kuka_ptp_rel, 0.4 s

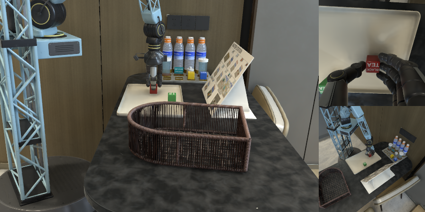R joints 41 40 21 128 -46 19 -36, 519 -189 52, 0 0 -100, 55 84 0, 34, tips 0 -27 175, 30 26 177, 0 30 179, -30 25 177. Torso joints 509. Base. Camera -353 -1631 523, 50 80 -33, 85 -53 2

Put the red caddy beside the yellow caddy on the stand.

PTP_REL {A1 1.97, A2 -2.15, A3 3.67, A4 -0.34, A5 2.24, A6 3.32, A7 -2.80}
GRIP(18.6)
SET_thumb({thumb_x 0.0, thumb_y 1.2, thumb_z -0.2})
SET_index({index_x 0.0, index_y -2.4, index_z -0.7})
SET_middle({middle_x 0.0, middle_y -4.2, middle_z -1.4})
SET_ring({ring_x 0.0, ring_y -3.2, ring_z -0.7})
